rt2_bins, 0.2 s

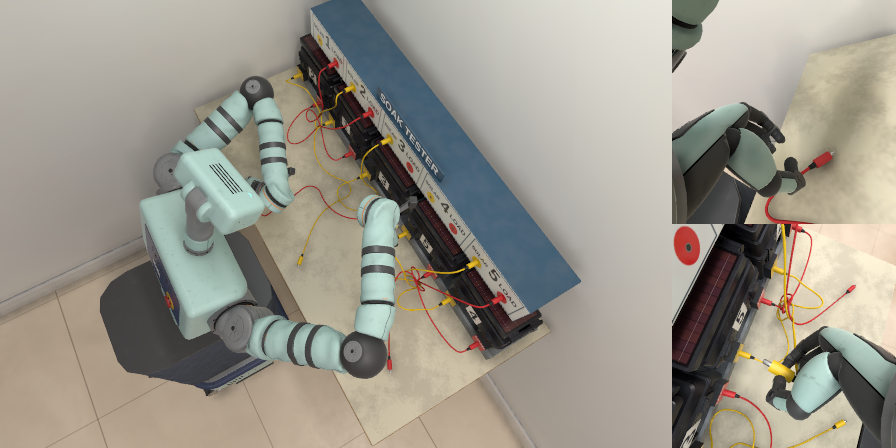R 553 -165 219, 43 54 -73, -17 -74 -65, 2, tips 15 29 89, 16 47 91, 6 38 53. L 331 171 71, 29 25 -93, 65 -76 0, 12, tips 14 -22 90, 14 -57 92, 5 -36 62. Base. Camera 207 -456 1265, 20 32 -93, 87 -49 2

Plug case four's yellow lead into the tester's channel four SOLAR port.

0 140 134 135 113 122 161 255 129 132 125 129 125 125 128 128 128 128 128 128 128 128 128 216 128 128 128 128 128 128 128 128 128 128 128 128
